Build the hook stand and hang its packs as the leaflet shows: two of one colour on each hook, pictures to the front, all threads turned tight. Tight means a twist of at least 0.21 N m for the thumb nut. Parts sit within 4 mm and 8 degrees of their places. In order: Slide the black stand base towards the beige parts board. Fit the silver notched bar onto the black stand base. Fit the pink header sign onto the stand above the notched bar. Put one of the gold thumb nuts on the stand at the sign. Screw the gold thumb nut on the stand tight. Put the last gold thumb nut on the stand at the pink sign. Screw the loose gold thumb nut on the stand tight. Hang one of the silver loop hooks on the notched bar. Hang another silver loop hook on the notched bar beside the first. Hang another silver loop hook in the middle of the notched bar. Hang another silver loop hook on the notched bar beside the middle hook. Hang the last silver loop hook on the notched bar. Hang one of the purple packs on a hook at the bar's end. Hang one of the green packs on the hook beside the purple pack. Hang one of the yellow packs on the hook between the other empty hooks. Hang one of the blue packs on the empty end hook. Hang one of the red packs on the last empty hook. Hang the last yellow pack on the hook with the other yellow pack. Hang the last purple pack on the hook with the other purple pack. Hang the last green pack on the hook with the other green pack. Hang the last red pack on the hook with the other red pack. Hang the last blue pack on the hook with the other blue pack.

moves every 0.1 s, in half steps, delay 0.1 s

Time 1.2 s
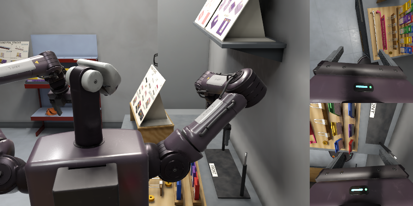C519 R561647531499600500599501516110e566562456 L412618550519591537595492471110e362557459

L420484509525524493500e423554466
L420484509525526494500
L422484509525526494500
L426484508525524494500e449558470
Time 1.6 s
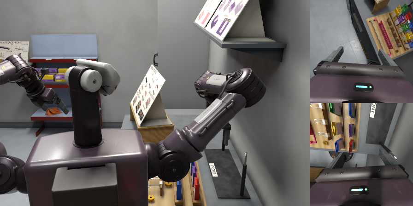C519 R561647531500600500599500516110e566562457 L395614553532581550587495451110e345568449

L440488505519518494500
L456492503513512495500
L476494501508508498500
L492496500
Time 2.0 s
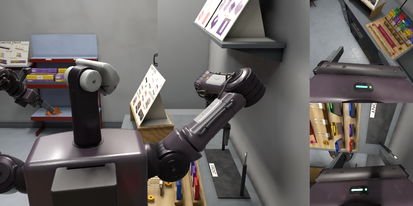C519 R561647531500600500599500516110e566562457 L383612554542572555580499440110e336578443

hold
hold
hold
hold
